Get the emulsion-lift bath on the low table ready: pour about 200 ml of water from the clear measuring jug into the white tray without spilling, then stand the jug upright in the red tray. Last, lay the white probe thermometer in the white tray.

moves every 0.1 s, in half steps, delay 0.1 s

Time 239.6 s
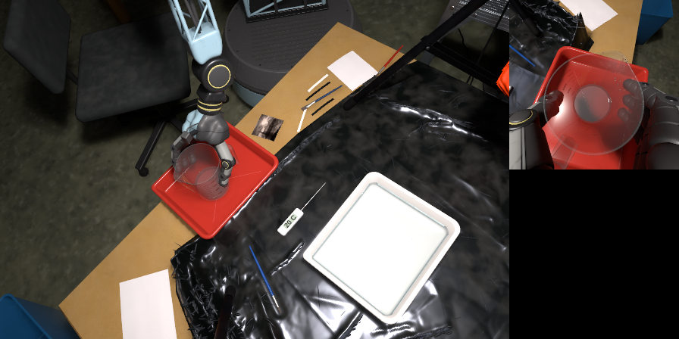C563 R428718359470579447413500549106t500433676i530558678m500562678r470557678e444559445

hold
hold
hold
hold
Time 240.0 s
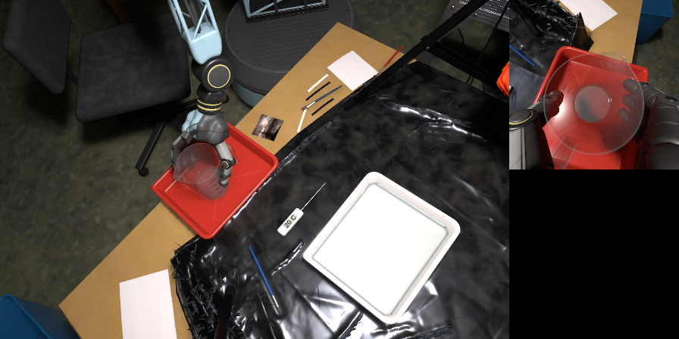C563 R428718359471579447413501549106t500433676i530558678m500562678r470557678e443559445

hold
R500502500t500521499i500487501
Rt500518500i500491501m500485501r500496501
Rt500505504i500514502m500498504r500515502
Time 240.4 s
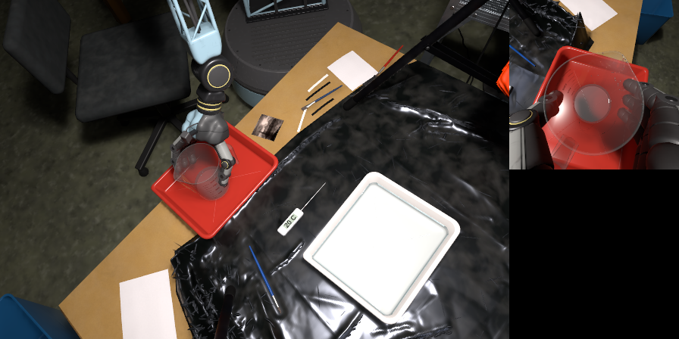C563 R428718359471580447413501549106t500433676i530558678m500562678r470557678e443559445

R503502500t500489504i500541495m500510503r500539497
Rt500474500i500561480m500524500r500562480
R500502500500498503500t500477499i500544484m500520499r500552478
Ri500524486m500515498r500527485
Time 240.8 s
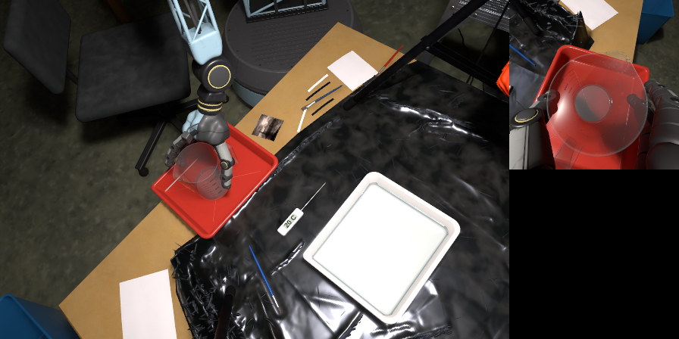C563 R428718359471580447413500549136t500419679i530605671m500578681r470604671e443559445

R500498500500500500500i500512491m500508498r500511492
Rt500495498i500509493r500505496
Rt500497499m500504499
Rr500502498
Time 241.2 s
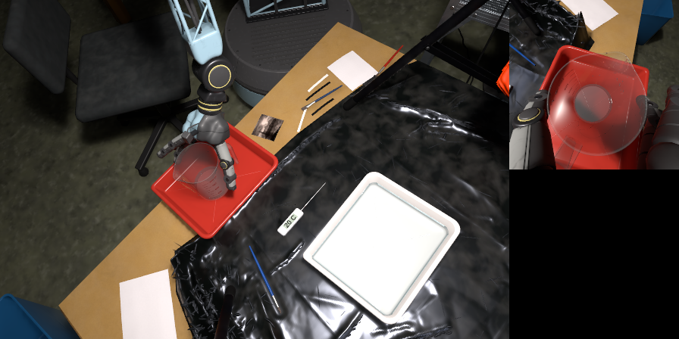C563 R428718359470579447413500549153t500409677i530624658m500589678r470624658e444559445

R500500500
hold
hold
hold
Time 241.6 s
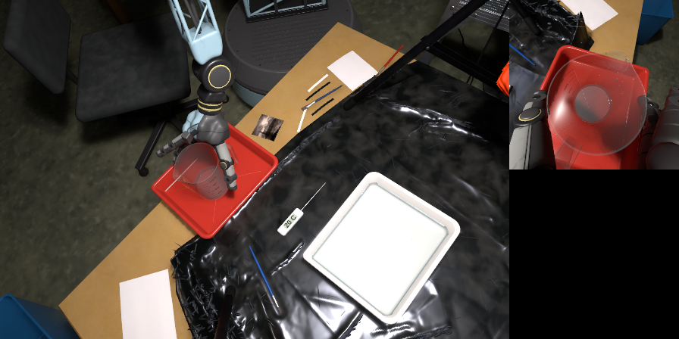C563 R428718359470579447413500549153t500407676i530625657m500591678r470624657e444559445

R503480505
R505456510
R508426515
R510414519
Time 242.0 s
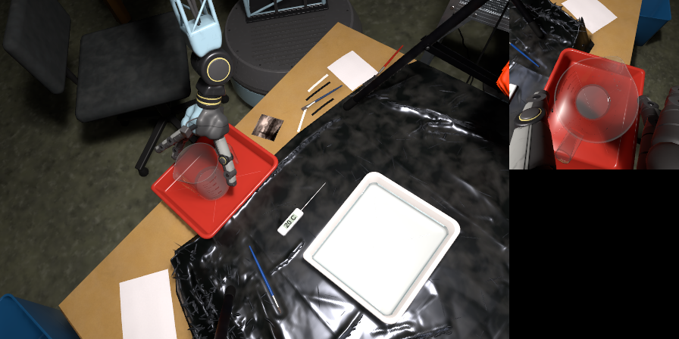C563 R429712360471579447412500548153t500407676i530625657m500591678r470625657e445555447

R509422518
R505444512
R503472505
R500490503
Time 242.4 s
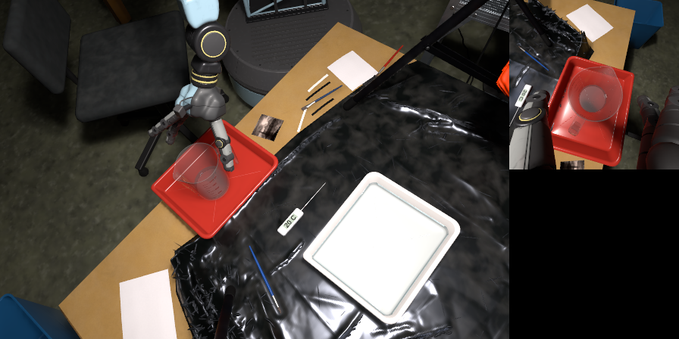C563 R431697364471579447412500548153t500407676i530625657m500591678r470625657e452542456

hold
hold
R501494498t500502500m500498500
R504486498t500505500m500494500
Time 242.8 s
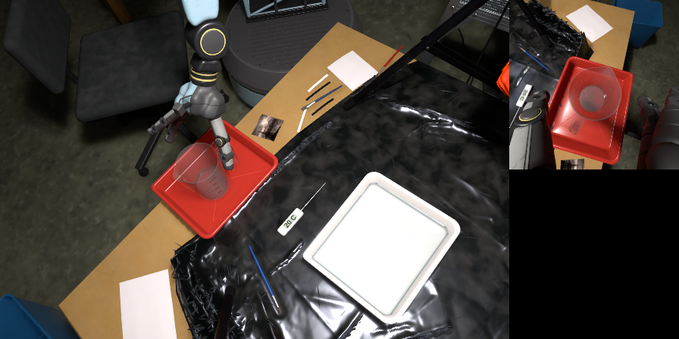C563 R431697364471579447412500548153t500407676i530625657m500591678r470625657e453541456

R516476490501500498500t500508500m500491500
R532474480t500510500m500490500
R551480467504502498500t500510499m500490499e565492492
R563488459505502497500t500509499m500490499e557502485
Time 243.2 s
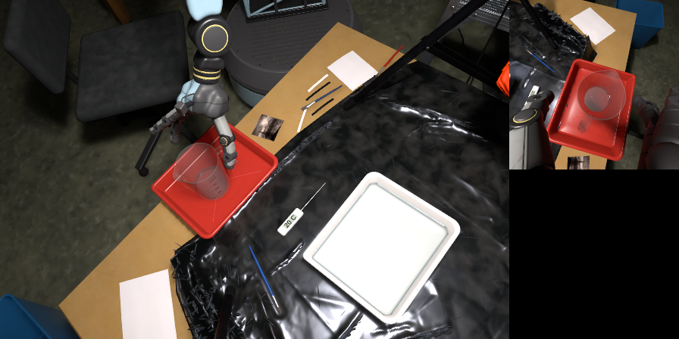C563 R437692360471581448413500549137t500419677i530625657m500578678r470625657e462538456

R568496458505502497500t500507499m500489499e558508481
R568498458505502497500t500506500m500489500e549512479
R572502456505502497500t500506500m500489500e520518480
R573508454507502495500t500507500m500489501e501526477
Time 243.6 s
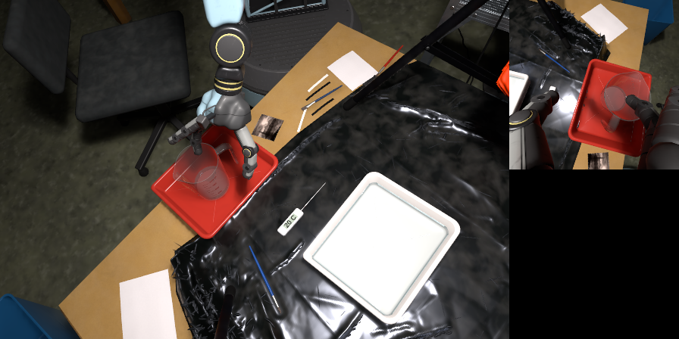C563 R450691351473583451413501550119t500425676i530625657m500567678r470625657e470540453

R570518455507502495500t500508499m500488500e499534470
R570530457505502497500t500508499m500488500
R561544462505502497500t500509500m500488500
R555552466t500509500m500495500
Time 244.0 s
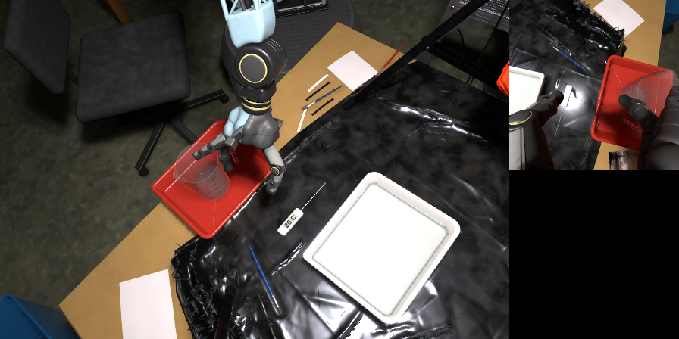C563 R465696342474586456414501552096t500434676i530625657m500553678r470625657e471547447

R551552467503500497500t500509500m500495500
R556552469503500497500t500509500m500496500
R554554467504502495500t500510500
R554554467t500510500
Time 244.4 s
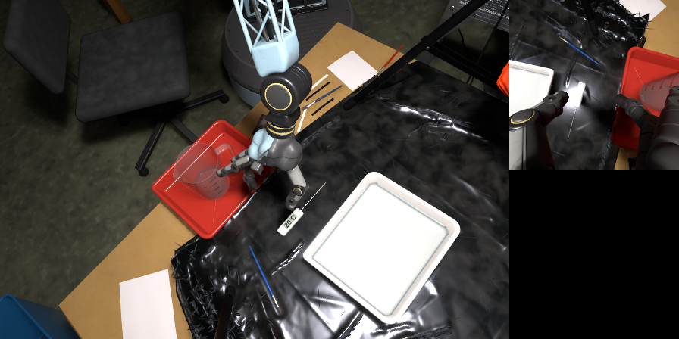C563 R477708335476588459415501552081t500443676i530625657m500547678r470625657e473559438

R551552467503500497500t500502500i500499500m500494499r500499501
R549548471503500497500t500509499i500497503m500482497r500495505
R543542474503500497500t500502500i500500499m500501500r500501500
R528528482t500503500m500505501r500501499
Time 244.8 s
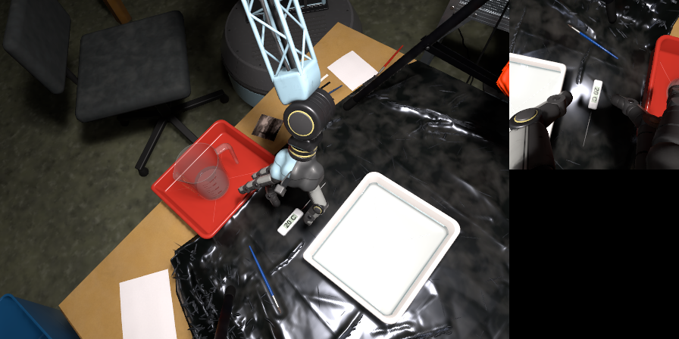C563 R487719328477590462415501553063t500451676i530624658m500537677r470623659e476572430

R515514489
R505504497i500505496
Ri500505496r500503497
Rr500504496
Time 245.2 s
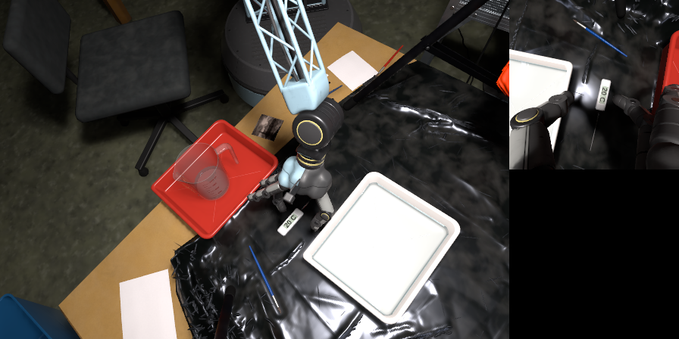C563 R491722326478590462415501553070t500452676i530621660m500545678r470622660e478578428

hold
R500502500t500502500m500498500r500503497
R498508499t500503500m500495500
R498520496501502498500t500511499i500497503m500483497r500500499
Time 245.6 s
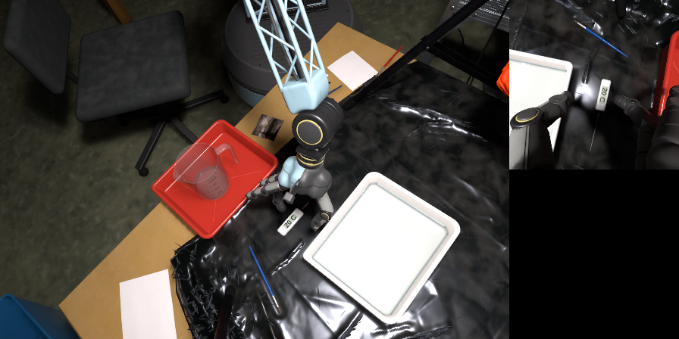C563 R490722326478590462415502553069t500453676i530625657m500545678r470621660e478578428

R497538495t500501500i500499500m500499500r500503497
R494552495500502500500t500501500i500500499r500505496
R492554501i500502498r500505496
R489548507t500498500r500505496
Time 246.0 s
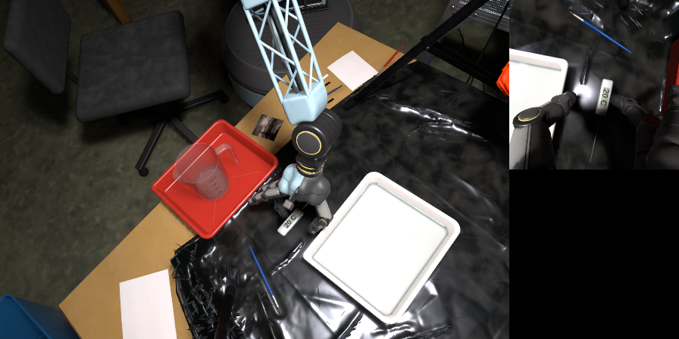C563 R490731325478590463416502554061t500457676i530623658m500540678r470621660e478584425

R487538510r500502498e514518493
R491532511e514512496
R495522506e508512496
R495518503e503512497
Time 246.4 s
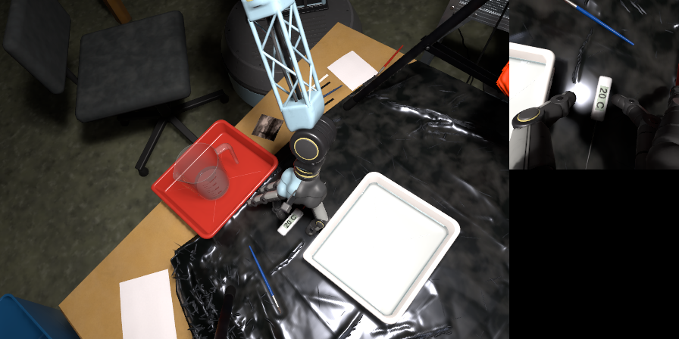C563 R487739327478590462416502554064t500455675i530625656m500542678r470624657e480589424

R497514500e500510497
R499516502
hold
Rt500500501
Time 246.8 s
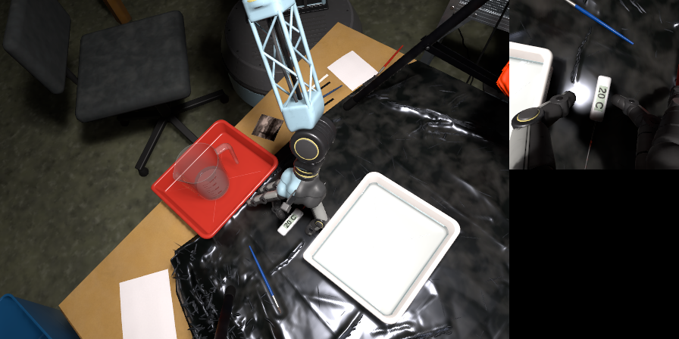C563 R487739327477590462416502554063t500455675i530625656m500542677r470625657e481589424

Rm500502502
hold
Rt500502500m500499501
R497508500t500505500m500496501
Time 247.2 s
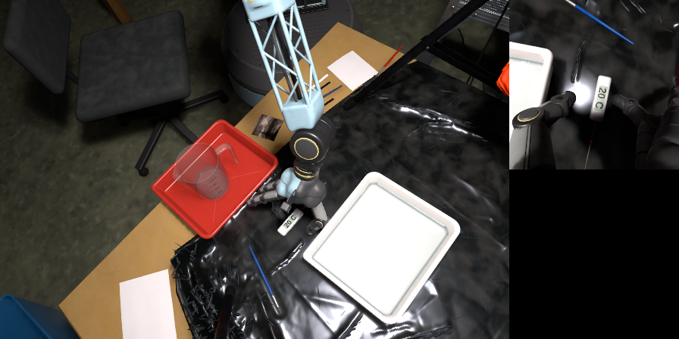C563 R487739327477590462416502554063t500455676i530625656m500541677r470625657e481589424

R497502500t500509500m500492501
R499500502t500512500m500489500
Rt500512500m500488500
Rt500512500m500488500
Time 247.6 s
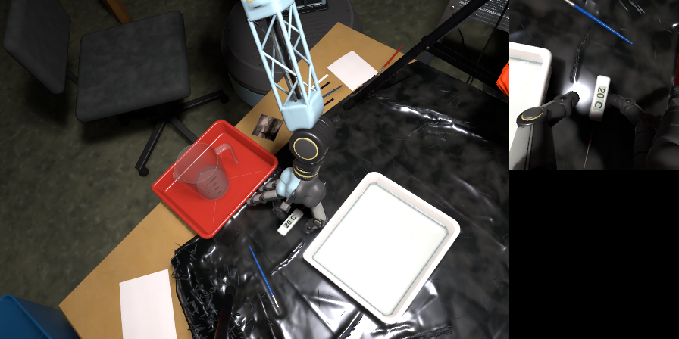C563 R487739327477590463416501554049t500463676i530625656m500535678r470625657e480589424

R498502499t500512500m500488500
Rt500512500m500488500
Rt500502500m500498500
Rt500507498i500496503m500490497r500497503
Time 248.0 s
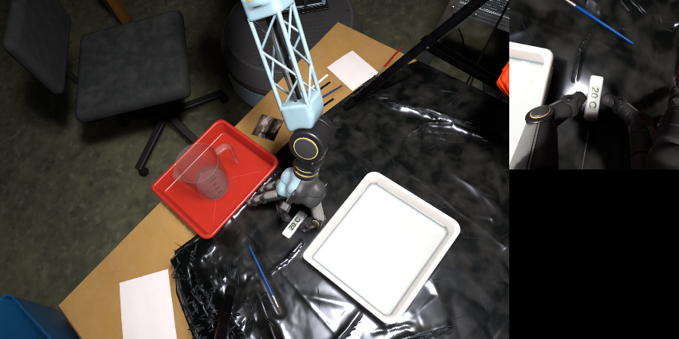C563 R487739327478590462416502554025t500474676i530625656m500522678r470625657e480589424

Rt500512496i500493506m500483493r500493506
Rt500516494i500493506m500478491
Ri500492506r500492506
Ri500492506r500492506
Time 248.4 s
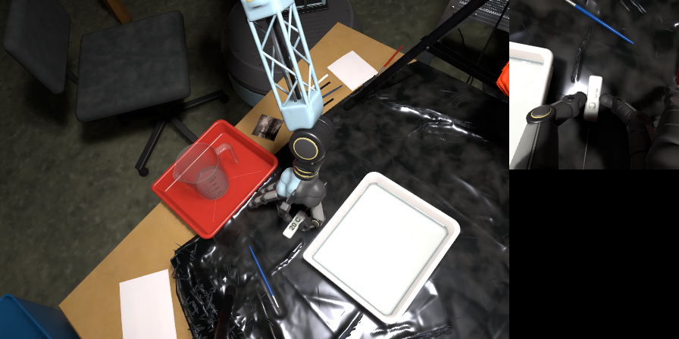C563 R487739327478590462416502554021t500476675i530618663m500519677r470618663e480589424

Ri500492506r500492506
Ri500492505r500492505
Ri500492505r500492505
Ri500492505r500492505
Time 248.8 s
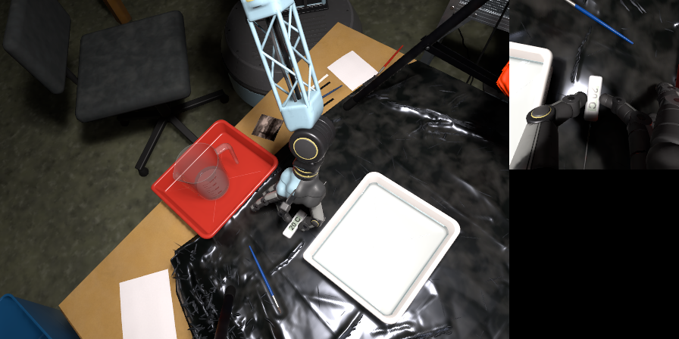C563 R487739327478590462416502554020t500476675i530609669m500519677r470611668e480589424

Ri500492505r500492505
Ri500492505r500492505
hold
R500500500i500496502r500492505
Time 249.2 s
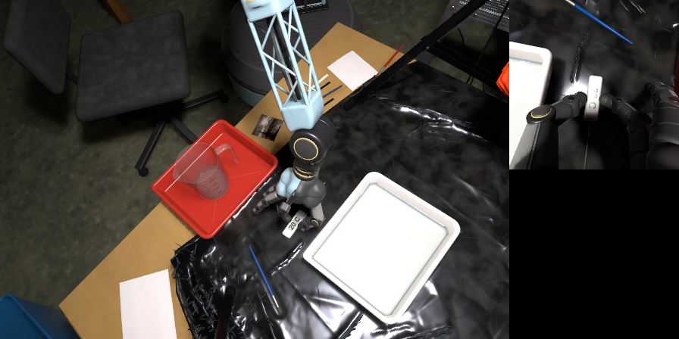C563 R487739327477590463416501554020t500476675i530600674m500519677r470608670e480589424

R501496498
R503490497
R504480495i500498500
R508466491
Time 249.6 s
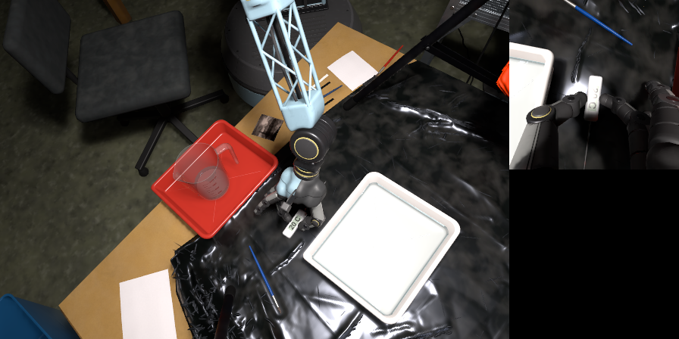C563 R487737327477590463416501554020t500476675i530597676m500519677r470602673e480588424

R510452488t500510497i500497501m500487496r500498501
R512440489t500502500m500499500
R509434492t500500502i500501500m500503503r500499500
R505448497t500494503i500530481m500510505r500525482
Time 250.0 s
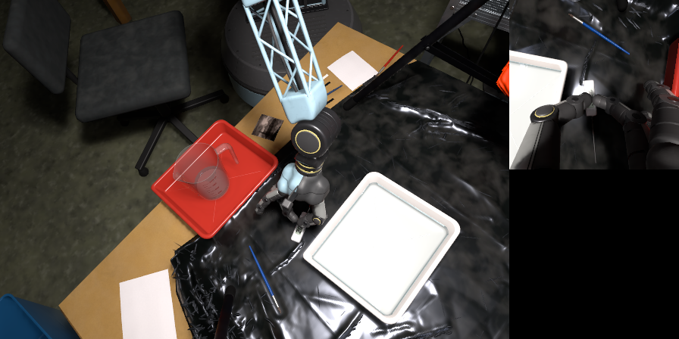C563 R489726325478590462416502554000t500484673i530594676m500508673r470600675e478583426

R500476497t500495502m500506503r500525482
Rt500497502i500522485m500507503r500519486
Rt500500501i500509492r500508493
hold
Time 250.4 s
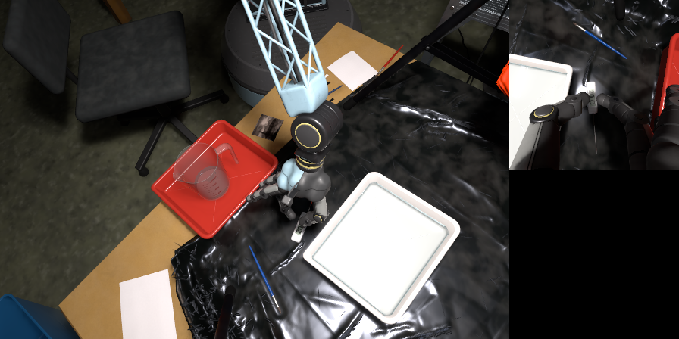C563 R490722324478590462416502554013t500480675i530622659m500516678r470622658e477579427

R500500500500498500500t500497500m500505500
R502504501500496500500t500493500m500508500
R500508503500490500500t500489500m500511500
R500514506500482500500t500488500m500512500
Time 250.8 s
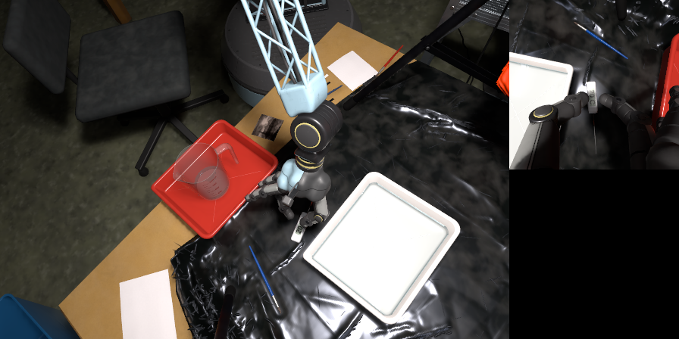C563 R490722324478590462415502552021t500477676i530624657m500521678r470624657e477579427

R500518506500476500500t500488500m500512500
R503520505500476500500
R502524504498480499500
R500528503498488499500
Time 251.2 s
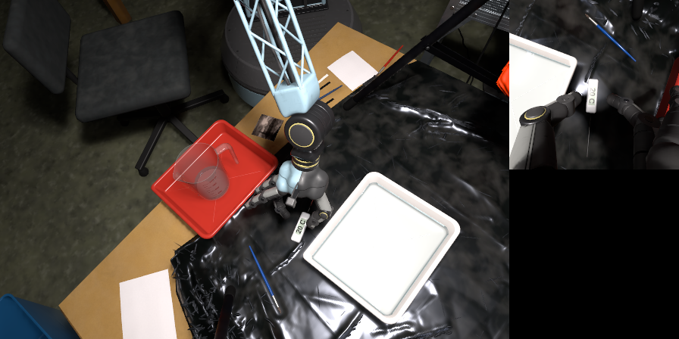C563 R491726325485590459407501537045t500465676i530625657m500534678r470624657e474580427

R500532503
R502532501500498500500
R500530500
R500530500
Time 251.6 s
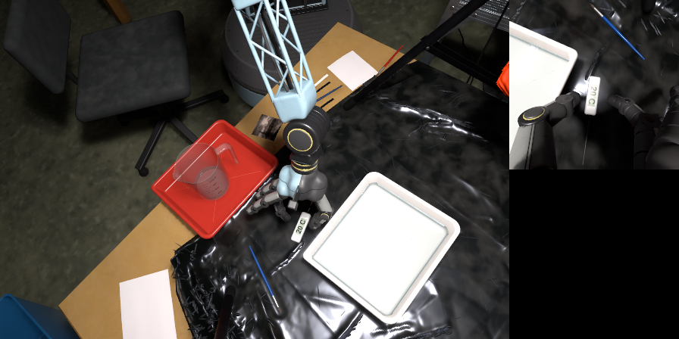C563 R491733326487590458406502534048t500464676i530625657m500535678r470624657e474583426

R500526500
R500520500
R500516500
R500512500
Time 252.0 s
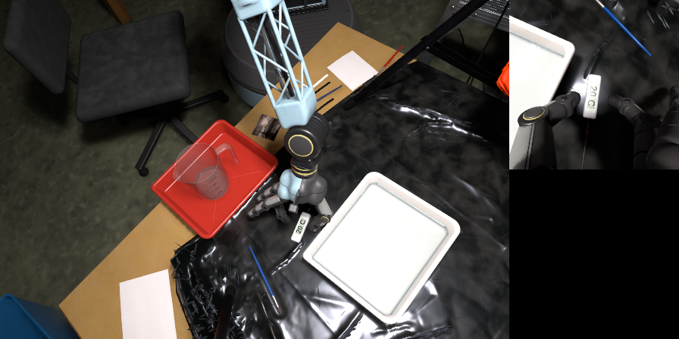C563 R491738325487590458406502534048t500464676i530625657m500535678r470624657e475587424

R500506500
hold
Rm500500501
hold
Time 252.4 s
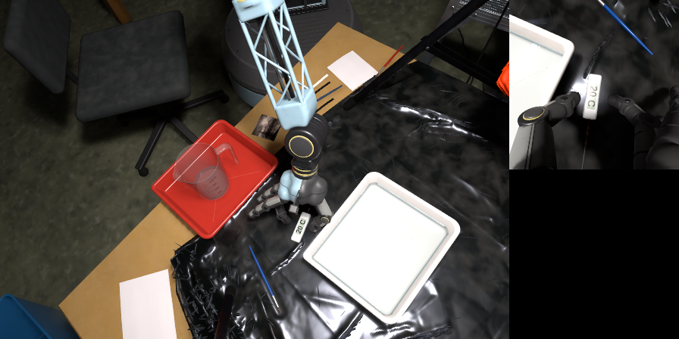C563 R491739325487590458406502534048t500464676i530625657m500535678r470624657e475588424

hold
Rt500502500m500498500
Rt500506500m500495500
Rt500509500m500491500
